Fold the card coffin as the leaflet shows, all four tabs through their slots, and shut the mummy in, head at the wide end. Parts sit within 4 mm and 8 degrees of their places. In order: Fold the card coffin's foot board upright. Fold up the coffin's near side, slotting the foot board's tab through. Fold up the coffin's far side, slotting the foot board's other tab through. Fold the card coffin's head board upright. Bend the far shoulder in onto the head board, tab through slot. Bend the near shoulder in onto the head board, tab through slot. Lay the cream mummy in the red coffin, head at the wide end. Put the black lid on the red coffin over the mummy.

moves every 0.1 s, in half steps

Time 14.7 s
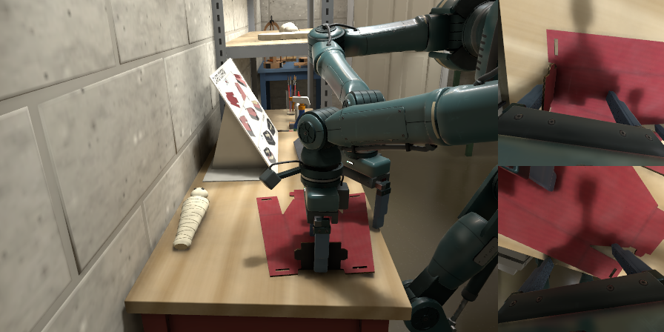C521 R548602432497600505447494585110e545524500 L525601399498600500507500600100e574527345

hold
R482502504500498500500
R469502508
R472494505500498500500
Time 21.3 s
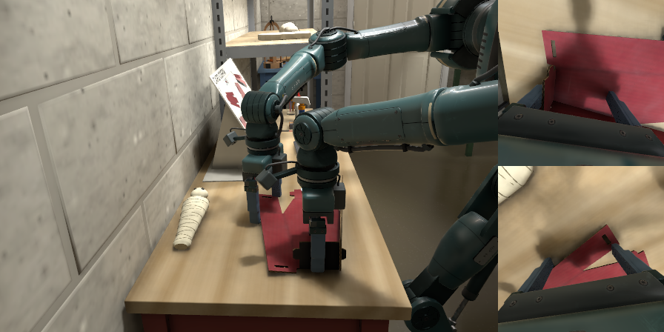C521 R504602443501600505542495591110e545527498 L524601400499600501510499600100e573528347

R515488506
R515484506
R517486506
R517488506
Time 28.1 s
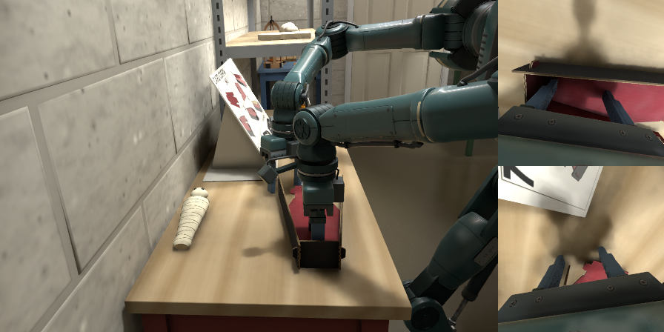C521 R516602467495600498587506548063e554523529 L525601405500600500508500600085e571529350

R496496480
R497486488
R496480484
R496480482
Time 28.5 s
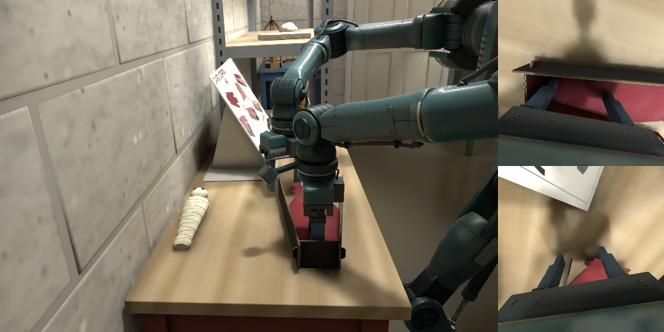C521 R516599465495600500587505549064e553522527 L525601405500600500508500600085e571529350

R496482480
R495484478
R496490470e492488485
R496496462
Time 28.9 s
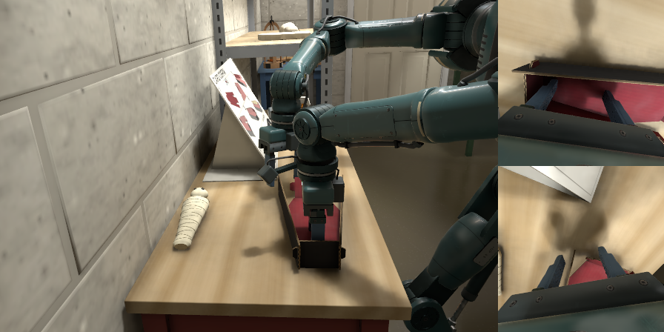C521 R515595461495600499587505549064e551520525 L525601405500600500508500600085e572529350

R495510460500500496500
R496524464501500492500
R499530474503502492500
R504528485503502494500
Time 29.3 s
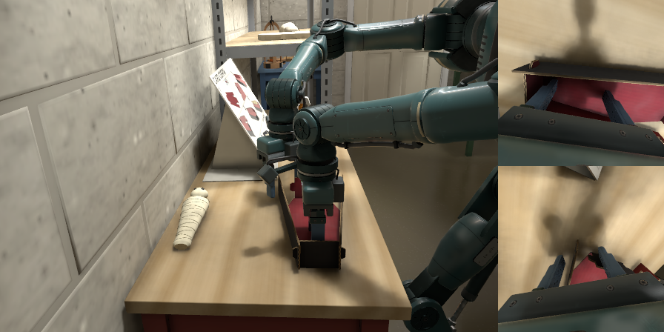C521 R515599454500600501587500549063e548522517 L525601405500600500508500600085e571529350

R513518492
R520510496500500498500
R524504499
R524502501
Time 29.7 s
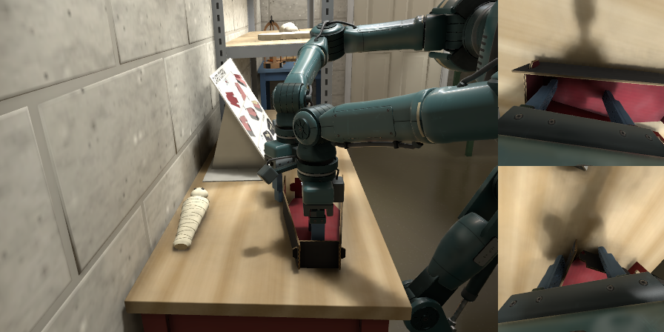C521 R520601454501600501587499549063e548523518 L525601406500600500508500600085e571529350

R523502503
R521502508
R518502512
R518504516
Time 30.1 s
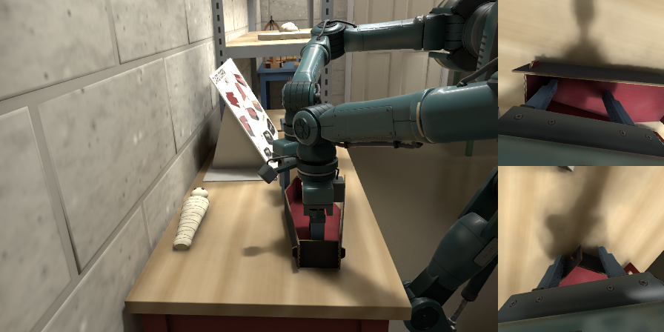C521 R524601455500600501588500548064e550523521 L525601406500600501510499600085e571529350

R514504513 L500528502
hold
hold
hold
R496478502500502498500
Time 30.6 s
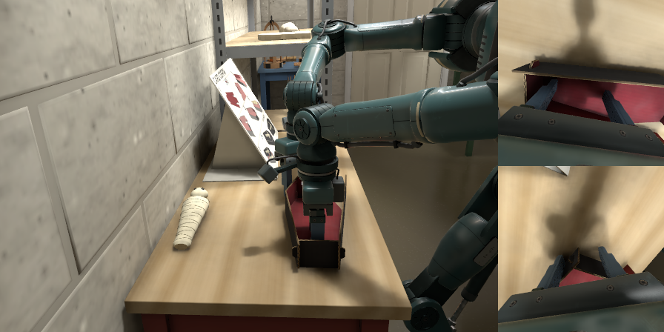C521 R525601457500600501588500548064e550522522 L525601406500600501510500599085e571529350

R494450501500504500500
R505430489
R526432479500502500500
R560454463
